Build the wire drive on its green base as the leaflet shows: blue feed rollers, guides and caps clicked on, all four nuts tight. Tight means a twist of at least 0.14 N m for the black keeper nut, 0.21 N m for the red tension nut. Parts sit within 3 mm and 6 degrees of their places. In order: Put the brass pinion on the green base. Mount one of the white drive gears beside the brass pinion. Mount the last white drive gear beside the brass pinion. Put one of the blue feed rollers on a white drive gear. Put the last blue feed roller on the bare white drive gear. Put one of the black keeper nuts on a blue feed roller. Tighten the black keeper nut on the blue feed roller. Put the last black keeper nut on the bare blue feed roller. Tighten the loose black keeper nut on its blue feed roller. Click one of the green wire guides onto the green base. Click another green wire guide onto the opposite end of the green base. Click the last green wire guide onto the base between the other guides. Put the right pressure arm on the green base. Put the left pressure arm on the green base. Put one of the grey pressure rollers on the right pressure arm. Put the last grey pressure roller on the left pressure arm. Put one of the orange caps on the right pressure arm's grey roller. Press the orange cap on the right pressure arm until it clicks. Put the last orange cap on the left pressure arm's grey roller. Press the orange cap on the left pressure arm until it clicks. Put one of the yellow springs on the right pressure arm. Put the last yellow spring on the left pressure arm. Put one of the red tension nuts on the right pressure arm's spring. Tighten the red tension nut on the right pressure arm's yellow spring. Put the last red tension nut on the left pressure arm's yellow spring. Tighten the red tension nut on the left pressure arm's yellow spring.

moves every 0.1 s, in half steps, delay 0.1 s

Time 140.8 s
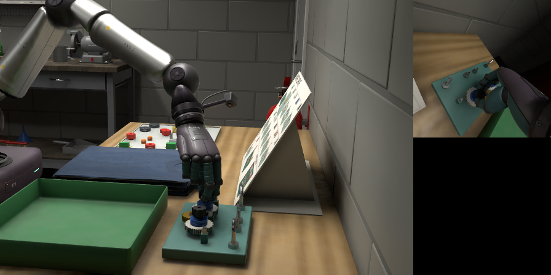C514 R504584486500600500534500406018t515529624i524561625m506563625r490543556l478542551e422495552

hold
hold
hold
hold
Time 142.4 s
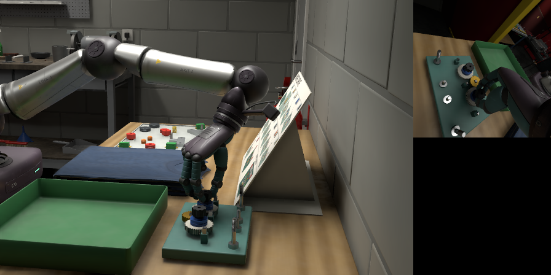C514 R504585486500600499415500447017t514530624i525562626m505563625r490543556l478542551e446524541

hold
R499498502502496501500t503510498i498494498m500496499
R499496502502490501500t501503499i499498499m500499499
R499496502500470500500t500499500i500501500m500501500
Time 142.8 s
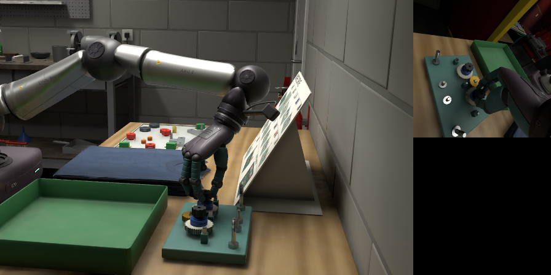C514 R504584486500600500415500448017t515530624i524562626m505563625r490543556l478542551e446525541

R499496502500444500500t500497500i500503500m500503500
R497496501500412500500t500495500i500504500m500505500
R497496501500386500500t500493500i500508500m500507500r500498503l501498502
R496498500500368500500t500496500m501506500r500499503l501497504
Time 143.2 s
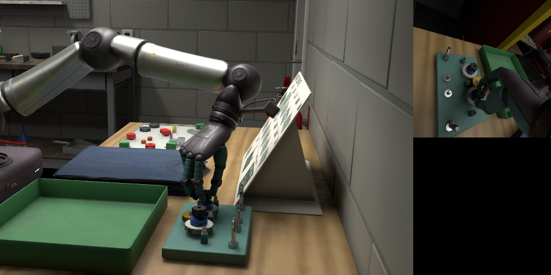C514 R504584487500600500432500427024t515527624i524566626m505566625r490543556l478542551e442517547

R495498502498362499500t500498500i499504500m501503500r500498507l500499504e403388516
R495498502498360499500i499500500m501500500r500500504l500499503
R497498503498360499500m500499500r500499502
R497500501501366498500r500500502l500500502
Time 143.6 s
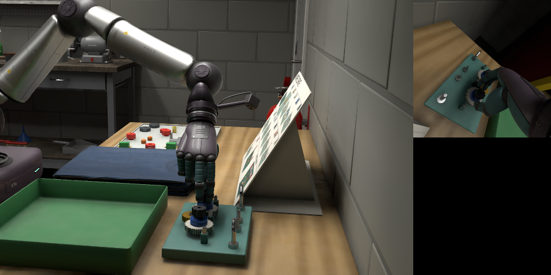C514 R504584487499600501502501400034t515523624i524572626m506572625r490541562l478540555e427499551

R497500501501374498500l500500502
R496498498499386497500
R497494497499396497500r500500502l501500502
R497494497499404497500
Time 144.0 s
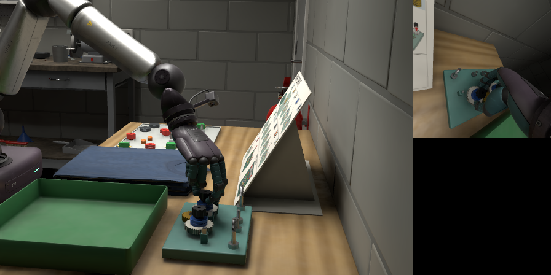C514 R503585487498600501570502428033t515523624i524571626m506571625r490541564l478539557e413489537

R500494496501406498500
R499494497502404496500r500499501l500500501
R500494496502398496500
R500492496503388497500
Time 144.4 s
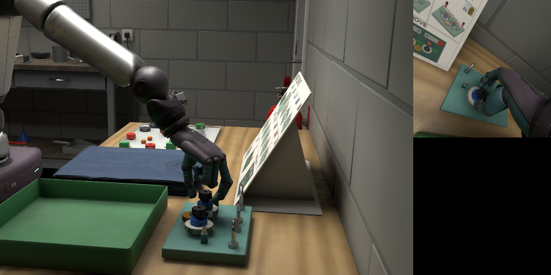C514 R503585487498600499597502477033t515523624i524571626m506571625r490541565l479539559e403490515

R500492496503376497500
R498492495503366497500
R497494492503362497500
R496496494503372497500
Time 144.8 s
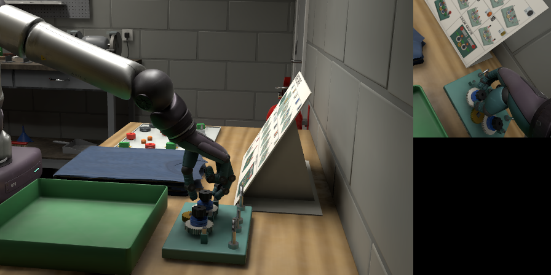C514 R504585487499600499590502544033t515523624i524571626m506571625r490540566l479539559e399505490

R497498497503388499500
R496498498502422501500
R496498498502458501500
hold
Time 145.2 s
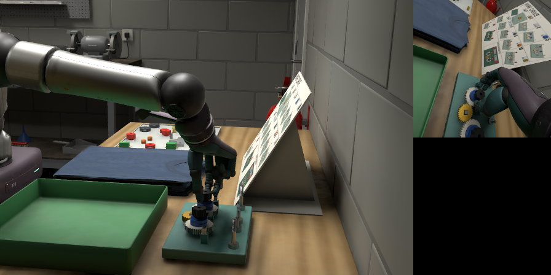C514 R504584487501600499543500590033t515523624i524571626m506571625r490540566l479539559e410522483

R496498500502496501500
hold
hold
Rt500504500i500494500m500495500
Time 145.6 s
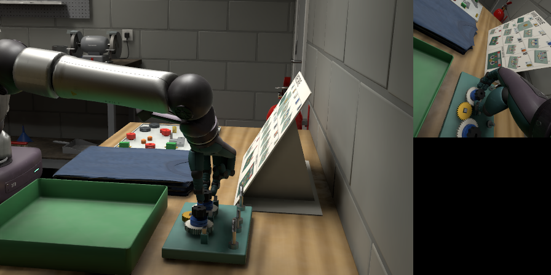C514 R503584486500600500537500593033t515523624i524571626m506571625r490540566l479539559e412524483

R500500500500502500500
R500500500500504500500t500504500i500494500m500495500
Rt500504500i500493500m500495500
R497498501500508500500t500504500i500494500m500495500
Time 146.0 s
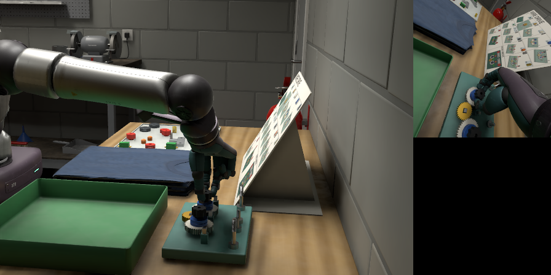C514 R504584486500600500538500592023t515527624i524565626m506566625r490540566l479539559e412524483

R497498501500514500500i500499499m500495500
R497498501500532500500t500501500i500496499m500499500
R497498501500552500500t501505498i499494498m500498498r500500499e451460496
R497498501498584499500t502510497i499491498m500496497r500500497l500500497
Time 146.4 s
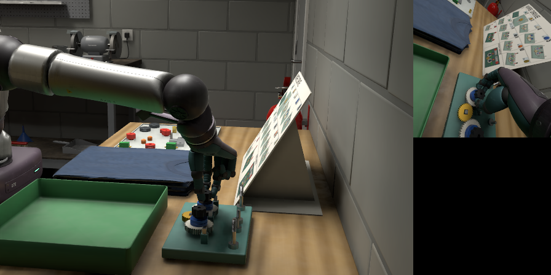C514 R504584486500600500548500587020t514528625i524563626m506563626r490540566l479539559e410522483

R497498501498612499500i499493498m500495498l501500497
R497498501498630499500t502510498i498492498r500500497
R497498503500636500500t502512497m500495498r500500497l501501498
R497498503501628498500i498492498l500500498
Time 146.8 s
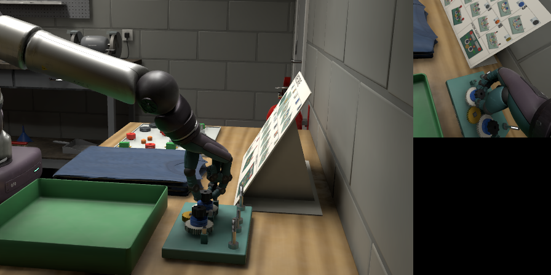C514 R504584486499600500591501542018t514529624i524562626m506562625r490540563l479539556e399508487

R497500503499616497500t503512497r500500497l500500498
R495498502499606497500r500500497l500500498
R497498503498598499500t504512497l500501498
R497498503498594499500
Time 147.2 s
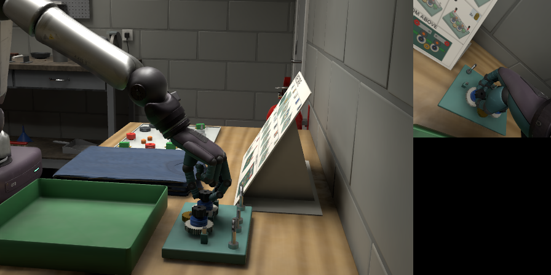C514 R504585487499600501597501476018t514529624i524562626m506563625r491540559l479540554e401491510

R497498503498594499500i498491497r500501498l500501498
R497498503497598501500
R498498504497606501500e571526626
R499498502497616501500r499501499l500501499
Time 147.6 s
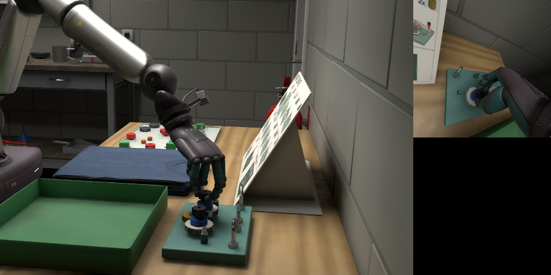C514 R503585486500600501570501428018t515530624i524562626m506563625r491541557l478541552e411488534

R499496502497628501500
R499496502497634501500
R501496503497638501500r500502499
R501498503497640501500
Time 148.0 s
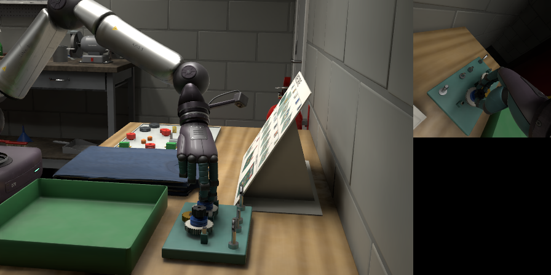C514 R503584486501600501504501400018t515529624i524562626m506562625r490541556l478542551e424496550

R501498503499640502500
R501498503501628503500
R501498503501612503500
R498498504501580503500
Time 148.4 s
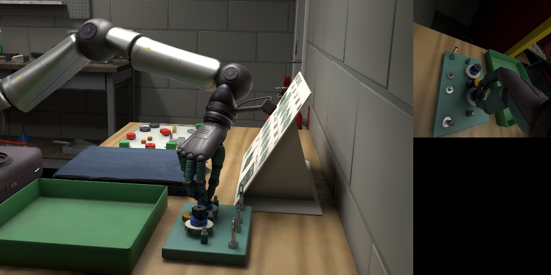C514 R504584486501600500432500427018t514529624i524562626m506563625r490543556l478542551e440514549

hold
R498498504502518501500
hold
Rt504510498i499492498m500495499
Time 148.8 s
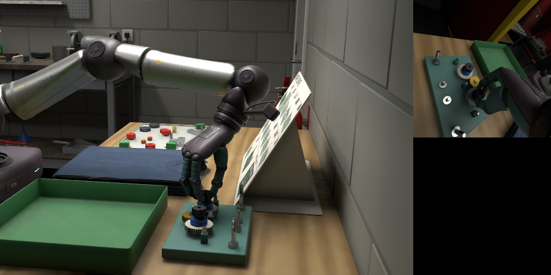C514 R504584486500600500415500448018t514529624i524562626m506563625r490543556l478542551e446524541

Rt504511497
R499498502500498500500t502507498i499494498m500496499
R499498502500496500500t500501499i499498499m500499499
R499498502500488500500t499498500i499501500m500501499
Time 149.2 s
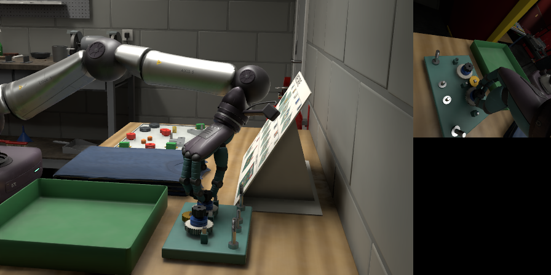C514 R504584487500600500415500448018t515529624i525563626m507563626r490543556l478542551e446525541

R499498502500468500500t499496500i499503500m500504499
R499498502501442498500t500493500i500508499m500507499r500499501l500500501
R497498501500410500500t500495500i500509499m500507500r500498504l501498503
R497498501500388500500i500506499m500506500l501497504
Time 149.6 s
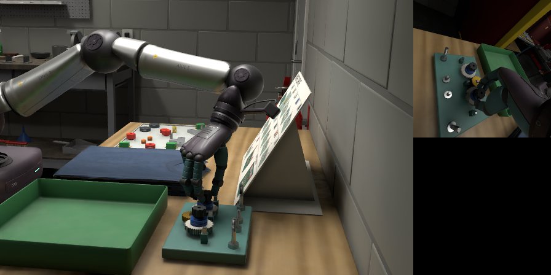C514 R504584487500600500428500431029t515524624i524568626m507568624r490542556l478542551e444520545

R496498500500374500500i500501500m500502501r500499507l500499503
R496498500498370499500r500499505l500499502
R496498500498368499500m500499500r500499504l500500502e405404488
R497498503498368499500m500499500r500500502
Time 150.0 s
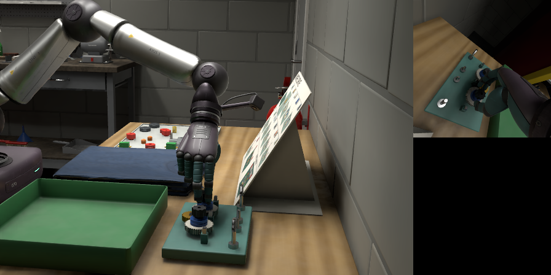C514 R504584487500600501491501400034t515523624i524571625m507572625r490540563l478540555e432503553

R496498500500368500500r500500502l500500502
R496498500501372498500r500500502
R496498498499384497500l500500502
R496496498500396496500
